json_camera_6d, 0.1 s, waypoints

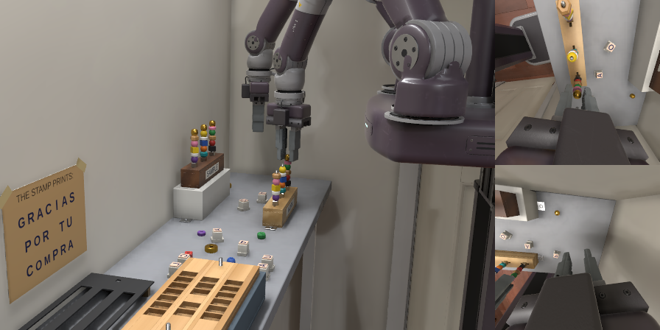R 28 -105 1579, -2 97 23, -3 -23 97, 26. L 96 -24 1387, -1 97 23, -84 -13 52, 22. Base. Camera 424, 2 -97 -23
{"right": {"position": [0.028, -0.105, 1.579], "rotation": [-0.999, -0.014, -0.035, -0.031, -0.229, 0.973], "gripper": 0.026}, "left": {"position": [0.096, -0.024, 1.387], "rotation": [-0.541, 0.192, -0.819, -0.841, -0.133, 0.525], "gripper": 0.022}, "base": [0.000, 0.000, 0.000]}

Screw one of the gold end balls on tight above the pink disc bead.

{"right": {"position": [0.028, -0.105, 1.579], "rotation": [-0.999, -0.007, -0.031, -0.029, -0.230, 0.973], "gripper": 0.026}, "left": {"position": [0.096, -0.024, 1.388], "rotation": [-0.100, 0.232, -0.968, -0.995, -0.032, 0.096], "gripper": 0.011}, "base": [0.000, -0.001, 0.000]}
